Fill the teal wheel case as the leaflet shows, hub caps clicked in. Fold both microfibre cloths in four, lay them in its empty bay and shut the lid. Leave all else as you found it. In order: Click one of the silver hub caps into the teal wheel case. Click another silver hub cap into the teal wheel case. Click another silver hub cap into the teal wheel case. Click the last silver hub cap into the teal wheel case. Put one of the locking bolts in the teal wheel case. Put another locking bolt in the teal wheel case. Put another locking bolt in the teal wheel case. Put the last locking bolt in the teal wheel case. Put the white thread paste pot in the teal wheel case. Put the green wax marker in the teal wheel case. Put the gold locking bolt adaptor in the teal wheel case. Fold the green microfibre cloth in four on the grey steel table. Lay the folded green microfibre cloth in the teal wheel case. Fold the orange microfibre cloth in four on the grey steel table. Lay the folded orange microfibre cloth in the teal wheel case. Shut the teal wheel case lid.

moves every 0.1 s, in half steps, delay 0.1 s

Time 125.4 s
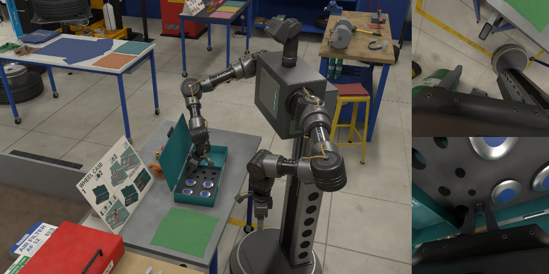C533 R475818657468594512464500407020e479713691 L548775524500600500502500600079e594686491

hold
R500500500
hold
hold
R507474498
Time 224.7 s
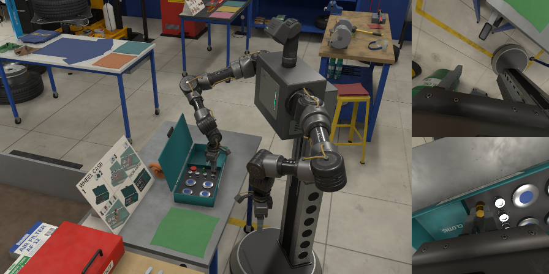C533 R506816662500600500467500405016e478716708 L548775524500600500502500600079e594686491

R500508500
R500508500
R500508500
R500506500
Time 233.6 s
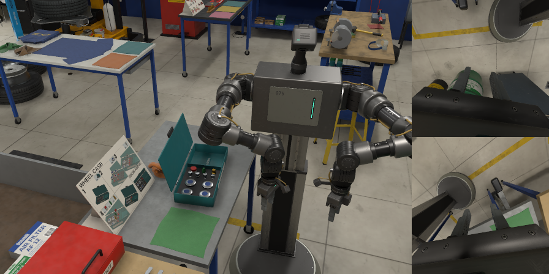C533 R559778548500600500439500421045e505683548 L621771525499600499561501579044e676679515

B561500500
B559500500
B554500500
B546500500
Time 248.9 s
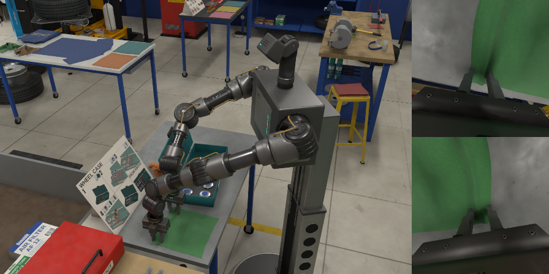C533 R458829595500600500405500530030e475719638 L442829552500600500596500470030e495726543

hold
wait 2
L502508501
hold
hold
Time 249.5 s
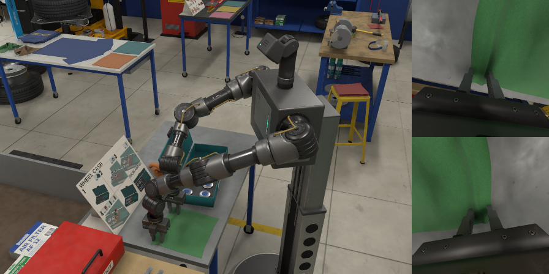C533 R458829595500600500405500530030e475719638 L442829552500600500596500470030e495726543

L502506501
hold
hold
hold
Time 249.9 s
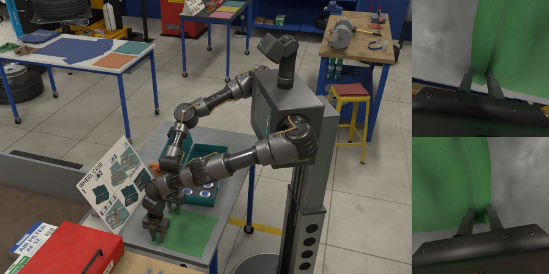C533 R458829595500600500405500530030e475719638 L442829552500600500596500470030e495726543

hold
hold
L502508499
hold
hold
L500506500
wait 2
L502508499
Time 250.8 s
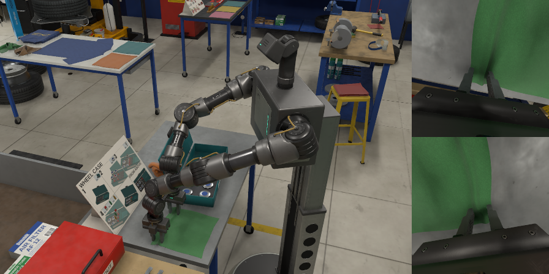C533 R458829595500600500405500530030e475719638 L442829552500600500596500470030e496727544

hold
L502506499
hold
hold
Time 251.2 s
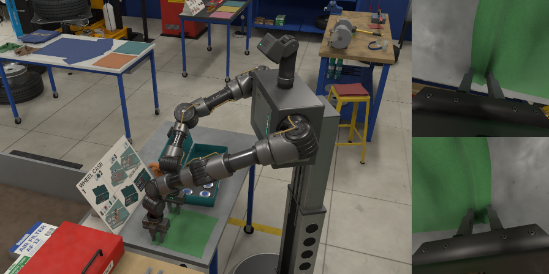C533 R458829595500600500405500530030e475719638 L442829552500600500596500470030e495726543

hold
hold
hold
L502508501
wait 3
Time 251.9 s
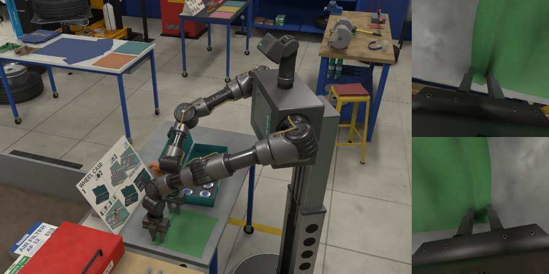C533 R458829595500600500405500530030e475719638 L442829552500600500596500470030e496726544

L502506499
hold
hold
hold
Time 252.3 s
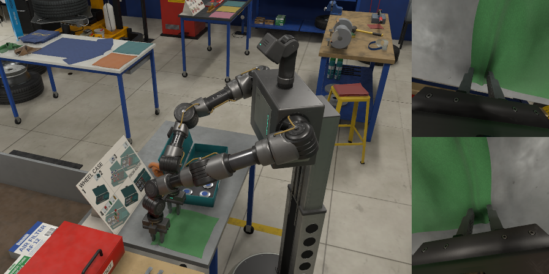C533 R458829595500600500405500530030e475719638 L442829552500600500596500470030e495726543

R498504501500500500495 L502508501501500498495
hold
R498506499 L502506501
L502506499
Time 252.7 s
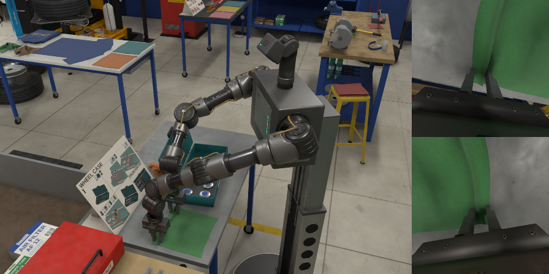C533 R458829595500600500405499530025e474719638 L442829552500600500596500470025e496727545

hold
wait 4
L502508499
hold
L502506499
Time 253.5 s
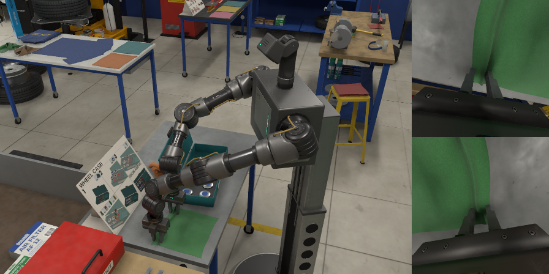C533 R458829595500600500405499530025e475719638 L442829552500600500596500470025e496727544

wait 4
R500504500
hold
R498506499
hold
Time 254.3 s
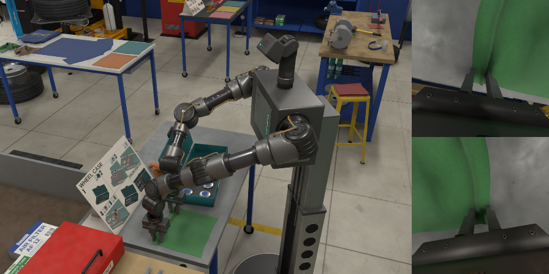C533 R458829595500600500405499530025e474719638 L442829552500600500596500470025e496727544

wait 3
L502508499
hold
L502506499
hold
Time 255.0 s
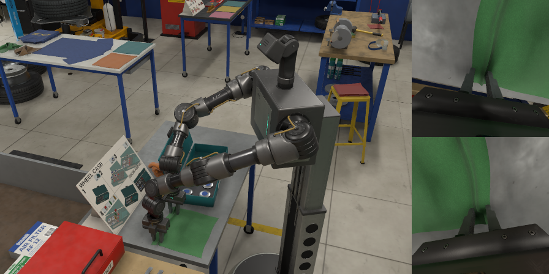C533 R458829595500600500405499530025e475719638 L442829552500600500596500470025e496727545

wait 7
L502508499
hold
L502506499
hold
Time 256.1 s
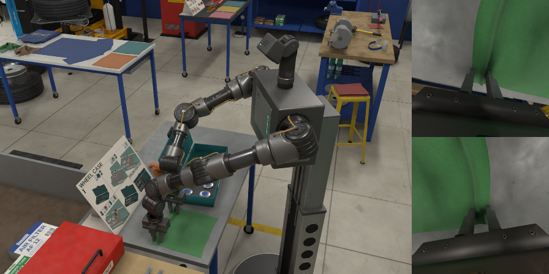C533 R458829595500600500405499530025e475719638 L442829552500600500596500470025e496727545

hold
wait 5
L502508499
hold
L502506499
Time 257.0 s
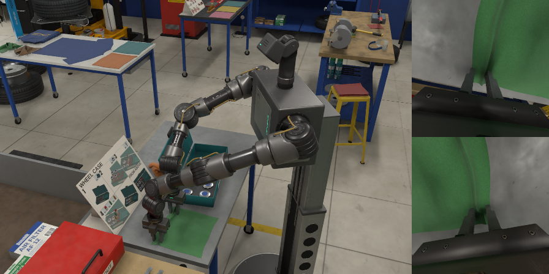C533 R458829595500600500405499530025e475719638 L442829552500600500596500470025e496727544

hold
hold
hold
R498504499500500500495 L502506499500500500495
hold
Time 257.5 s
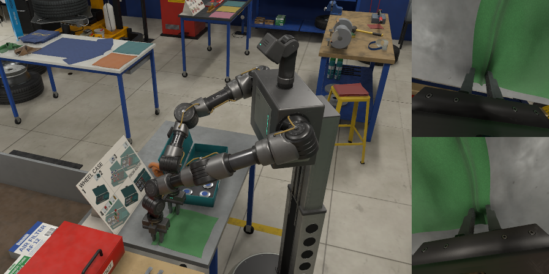C533 R458829595500600500405499530025e475719638 L442829552500600500596500470025e496727544

R498506499
L502506499501500498497
L502508499501500498490
hold
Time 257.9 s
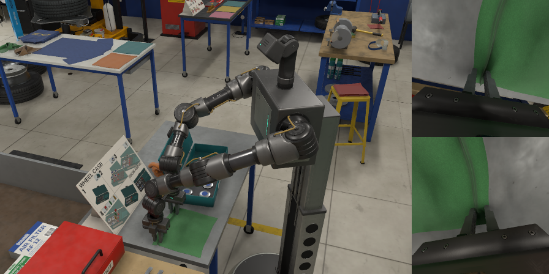C533 R458829595499600501405499530020e475719638 L442829552500600500596500471018e496727544

L500506500500500500509
hold
hold
L502506499
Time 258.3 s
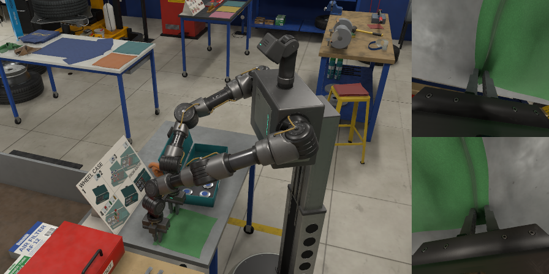C533 R458829595499600500405499530020e475719638 L442829552500600500596500471011e496727544

R499506502500500500495 L502506499501500498495
hold
hold
hold
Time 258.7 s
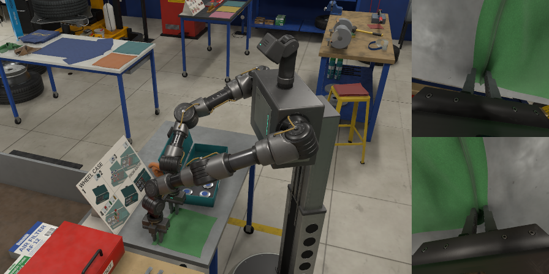C533 R458829595499600500405499530015e474719638 L442829552500600500596500471018e496727545

hold
hold
L502506499498500499497
L502506499498500499496
hold
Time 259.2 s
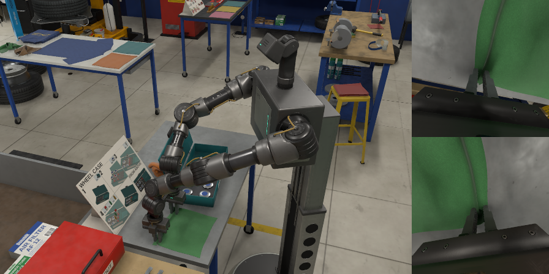C533 R458829595499600500405499530015e474719638 L442829552500600500596500471013e496727545

L502506499500500500503
hold
hold
L501506498501500498500
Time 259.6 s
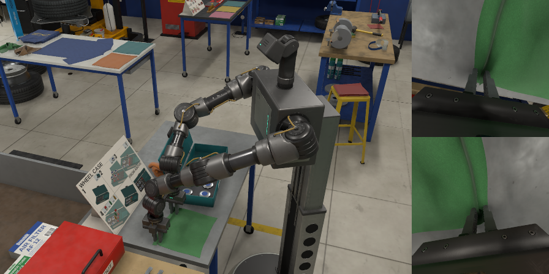C533 R458829595499600500405499530015e474719638 L442829552500600500596500471015e496727544

hold
hold
hold
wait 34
R500506500501500498495 L502506499500500500495
